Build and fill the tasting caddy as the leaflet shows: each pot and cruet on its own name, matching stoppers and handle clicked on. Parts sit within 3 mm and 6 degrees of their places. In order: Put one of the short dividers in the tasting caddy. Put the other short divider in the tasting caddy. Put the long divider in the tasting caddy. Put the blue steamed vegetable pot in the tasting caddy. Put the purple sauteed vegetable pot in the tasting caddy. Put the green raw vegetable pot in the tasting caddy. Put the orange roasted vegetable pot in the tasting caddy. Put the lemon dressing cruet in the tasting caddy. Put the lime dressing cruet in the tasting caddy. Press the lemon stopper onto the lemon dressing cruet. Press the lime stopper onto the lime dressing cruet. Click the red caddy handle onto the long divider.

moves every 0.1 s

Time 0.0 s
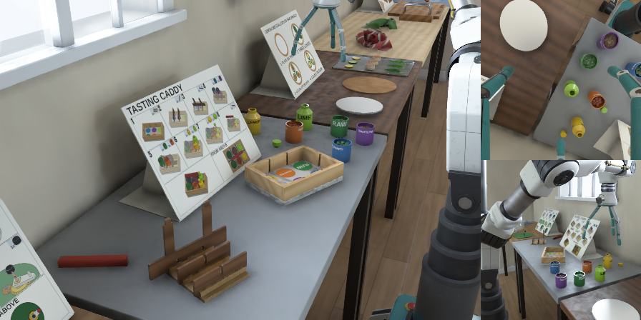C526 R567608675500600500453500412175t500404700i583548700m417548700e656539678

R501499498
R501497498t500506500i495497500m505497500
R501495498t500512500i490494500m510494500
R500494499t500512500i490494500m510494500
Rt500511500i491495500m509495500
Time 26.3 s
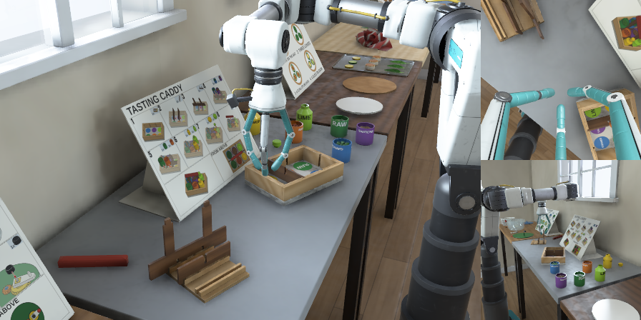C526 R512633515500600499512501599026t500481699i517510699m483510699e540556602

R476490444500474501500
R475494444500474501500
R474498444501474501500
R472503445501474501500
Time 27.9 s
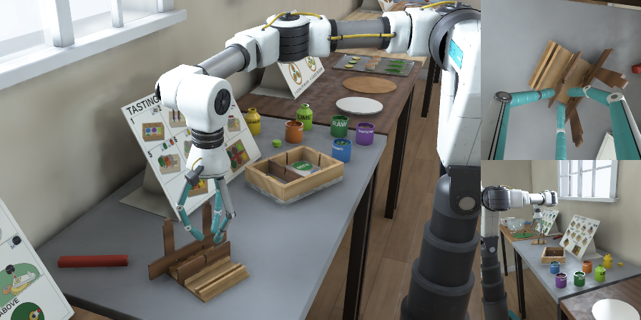C526 R483650473500600500432500573026t500481699i517510699m483510699e526567550

R501502499
hold
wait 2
R502504499
R502509499
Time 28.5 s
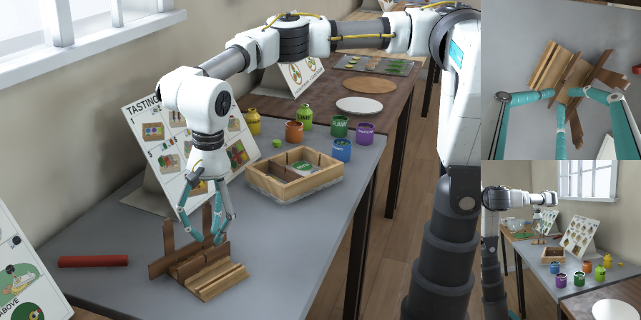C526 R484650473500600500432500573026t500481699i517510699m483510699e526568550

R502516499500499500500
R501520498t500502500i498499500m502499500
R501522498t500504500i497498500m504498500
R501521499i497498500
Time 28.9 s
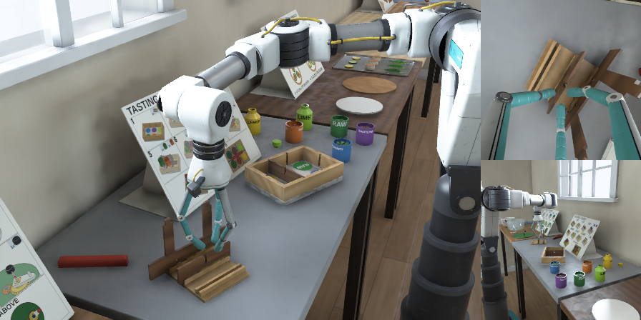C526 R484656472500600500431500573022t500483699i515509699m485509699e526571550

R501516499t500504500i497498500m504498500
R501511499t500504500i497498500m504498500
Rt500504500i497498500m504498500
Rt500504500i497498500m504498500
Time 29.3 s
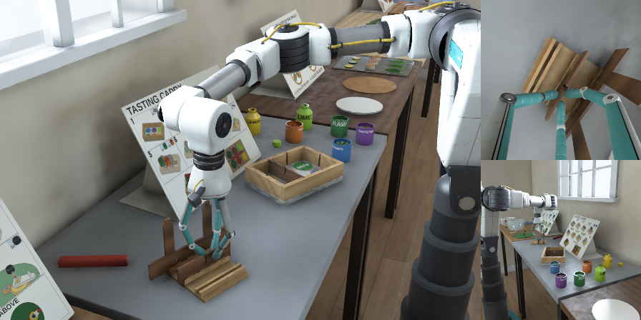C526 R484660472500600500431500573012t500488699i511507699m490506699e527574549

Rt500504500i497498500m504498500
Rt500499500i497498500m504497500
Ri496498500m499499500
Rt500499500i496497500
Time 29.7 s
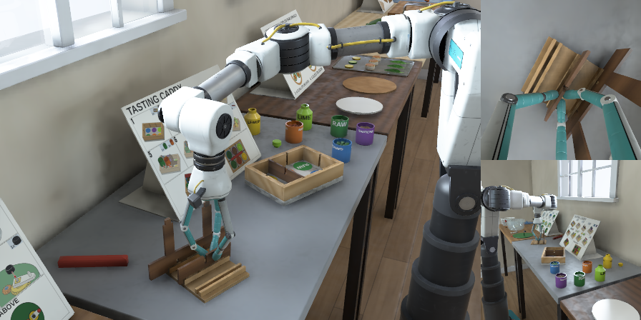C526 R484661472500600500431500573007t500488699i508505699m493505700e527574549

Ri496498500
Ri496497500
Rt500504499i496497498m505498498
Rt500512495i487491493m515492493
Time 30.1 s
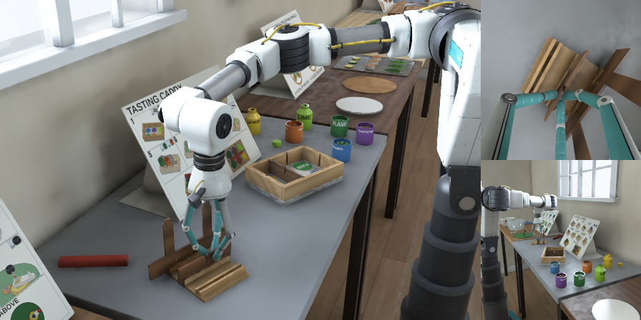C526 R484661472500600500431500573005t500488700i505504700m492504699e527574549

Rt500520492i478486488m524487489
R501494499t500521491i475485486m525485487
R501488500
R504483501500502500500
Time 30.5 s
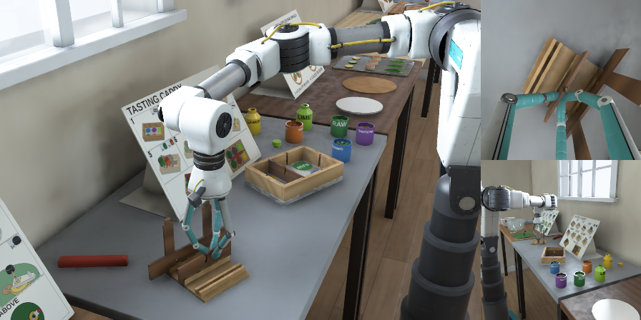C526 R484660472500600500431500573000t500491698i503503699m496503698e527573550

R508481503500504500500
R516479508500508500500
R524475514500513500500
R534470521500518500500
